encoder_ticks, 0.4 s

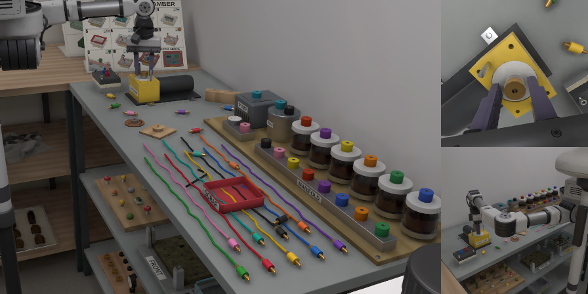R joints -74 90 86 96 89 94 101, 720 230 97, 0 0 -100, -84 55 0, 35. Torso joints 657. Base. Camera -174 -1436 680, 54 73 -41, 82 -58 5
1212,3076,3023,3142,3064,3123,3194,35,657,0,0,2048

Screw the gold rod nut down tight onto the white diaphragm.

1211,3079,3020,3142,3061,3124,2603,35,655,0,0,2048
